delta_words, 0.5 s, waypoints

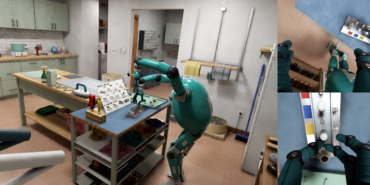R 42 686 1855, -7 100 -6, -94 -4 34, 13, tips 0 -9 145, 12 34 147, -12 10 147. L 10 441 1535, 0 100 1, 3 -1 100, 126, tips 0 75 145, 12 -74 147, -12 -74 147. Base. Camera 1597, 2 29 96, 100 -7 0

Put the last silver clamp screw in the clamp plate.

R right 1 down 3 close 13t500504499i500500500m500494497 B500500500
